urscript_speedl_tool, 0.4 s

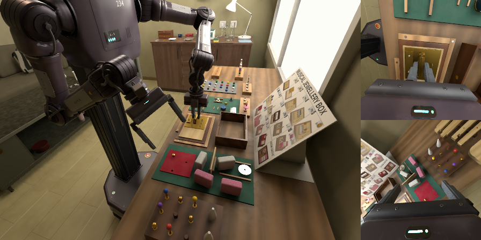R -55 320 383, 52 82 -21, -74 32 -59, 110. L 55 503 716, 0 100 -1, 95 0 -31, 17. Base. Camera 550, -3 59 81, 100 5 0

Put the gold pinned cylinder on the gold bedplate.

speedl(in_tool([0.000, 0.000, 0.000, 0.00, 0.00, 0.00]), a=5) # right
rq_move(0) # right
speedl(in_tool([0.002, -0.001, 0.022, 0.00, 0.00, 0.00]), a=5) # left
rq_move(230) # left
set_base([0.000, 0.000, 0.000])
